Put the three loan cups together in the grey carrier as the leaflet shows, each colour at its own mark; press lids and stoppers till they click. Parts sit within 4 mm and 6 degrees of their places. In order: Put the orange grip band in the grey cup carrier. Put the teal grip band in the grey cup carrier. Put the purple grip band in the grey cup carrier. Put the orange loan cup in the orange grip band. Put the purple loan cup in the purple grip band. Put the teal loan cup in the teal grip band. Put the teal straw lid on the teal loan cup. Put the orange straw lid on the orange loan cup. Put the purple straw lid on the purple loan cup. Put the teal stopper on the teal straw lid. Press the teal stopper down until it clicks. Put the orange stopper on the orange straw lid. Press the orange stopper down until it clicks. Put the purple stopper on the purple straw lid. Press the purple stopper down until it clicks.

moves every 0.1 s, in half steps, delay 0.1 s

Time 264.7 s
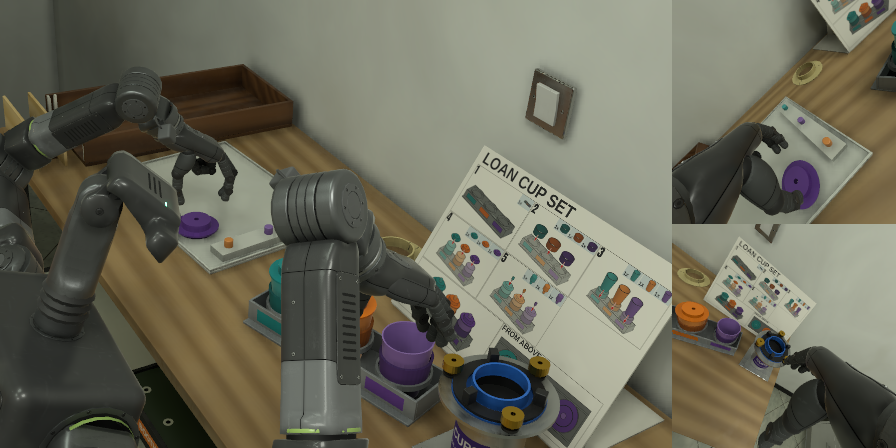C530 R527648460500600500587500550096t515488623i521606624m504606625r487607622l472604602e508658395 L458698618500600500409500459064t515492624i523414625m506414625r490460566l479461559e369691616

L490508508
L494504504
hold
hold
hold
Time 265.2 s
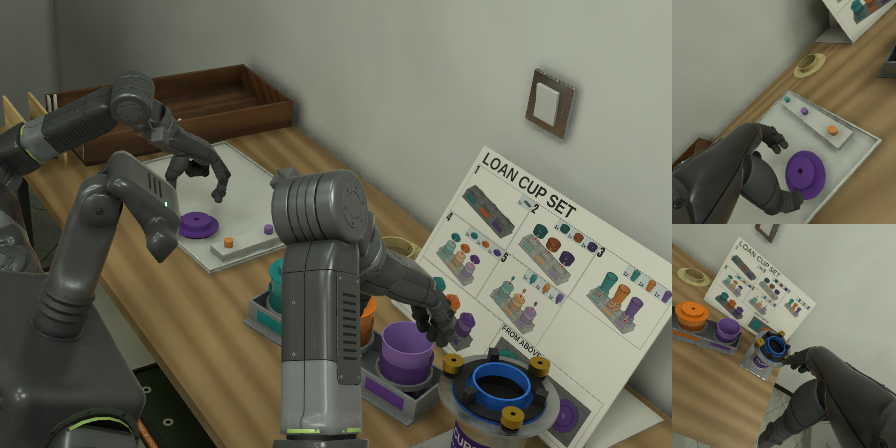C530 R527648460500600500587500550096t515488623i521606624m504606625r487607622l472604602e508658395 L455701621500600500409500459064t515492624i523414625m506414625r490460566l479461559e365692615

hold
hold
L502496496
L502496494
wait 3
L500512500
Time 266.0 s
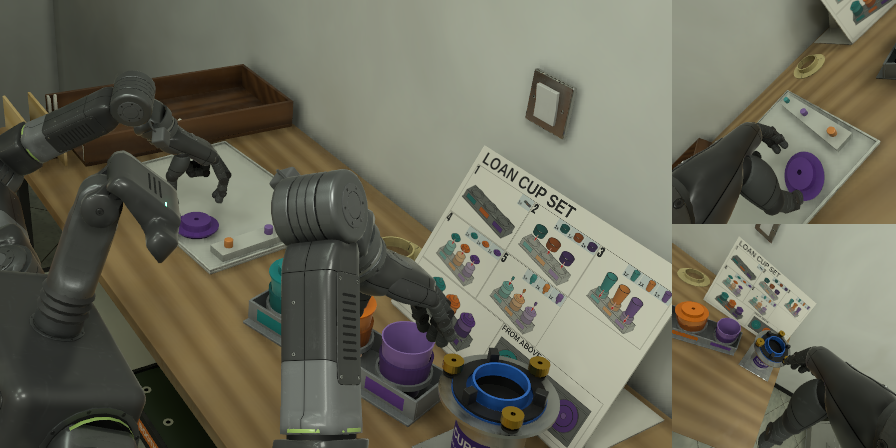C530 R527648460500600500587500550096t515488623i521606624m504606625r487607622l472604602e508658395 L456701621500600500409500458064t515492624i523414625m506414625r490460566l479461559e366692615

L502528498
L500540498
L500540498
L498532498
L498522500
